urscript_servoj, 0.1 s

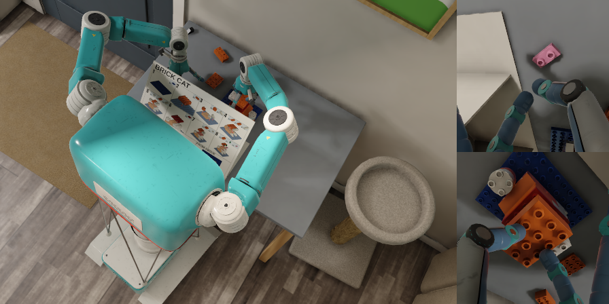R joints 99 16 -98 60 109 -72 -33, 525 -6 130, 0 -1 -100, -4 100 -1, 23, tips 0 -18 123, 87 0 116, 0 18 123, -84 0 117. L joints 62 57 -69 96 -87 77 94, 435 238 64, -18 -19 -96, 68 68 -26, 4, tips 0 9 123, 96 0 108, 0 -9 123, -92 0 112. Torso joints 391. Base. Camera -337 -390 1732, 37 16 -92, 62 -78 11
servoj([1.7296, 0.2750, -1.7166, 1.0412, 1.8946, -1.2481, -0.5759]) # right
rq_move(208) # right
set_thumb([0.000, -0.018, 0.123]) # right
set_index([0.087, 0.000, 0.116]) # right
set_middle([0.000, 0.018, 0.123]) # right
set_ring([-0.084, 0.000, 0.117]) # right
servoj([1.0816, 0.9881, -1.2129, 1.6781, -1.5171, 1.3470, 1.6347]) # left
rq_move(248) # left
set_thumb([0.000, 0.009, 0.123]) # left
set_index([0.096, 0.000, 0.108]) # left
set_middle([0.000, -0.009, 0.123]) # left
set_ring([-0.092, 0.000, 0.112]) # left
set_torso([0.391])
set_base([0.000, 0.000, 0.0000])

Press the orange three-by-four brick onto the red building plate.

servoj([1.7168, 0.2709, -1.7198, 1.0364, 1.8832, -1.2372, -0.5809]) # right
rq_move(238) # right
set_thumb([0.000, -0.013, 0.121]) # right
set_index([0.089, 0.000, 0.115]) # right
set_middle([0.000, 0.011, 0.120]) # right
servoj([1.0820, 0.9878, -1.2130, 1.6778, -1.5172, 1.3477, 1.6335]) # left
rq_move(247) # left
set_index([0.097, 0.000, 0.108]) # left
set_ring([-0.096, 0.000, 0.109]) # left
set_base([0.000, 0.000, 0.0003])
